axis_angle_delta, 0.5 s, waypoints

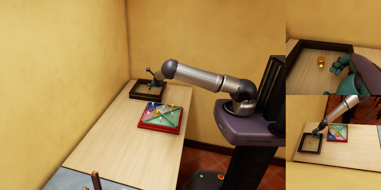R 494 -543 107, 46 -22 -86, -45 -89 -1, 46, tips 15 16 124, 24 77 125, 6 77 125, -10 40 66, -22 39 60. Base. Camera 479 767 834, 6 -85 -52, -100 -6 -2

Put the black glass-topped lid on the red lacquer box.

position: 0.5 -8.7 1.2; rotation: -0.02 -0.06 1.00 11.1; gripper: 4.2; thumb: -0.1 0.2 0.0; index: 0.0 -0.1 0.0; middle: 0.0 -0.3 0.0; ring: 0.0 0.0 0.1; little: 0.1 0.0 0.0
base: 0.0 0.0 0.0
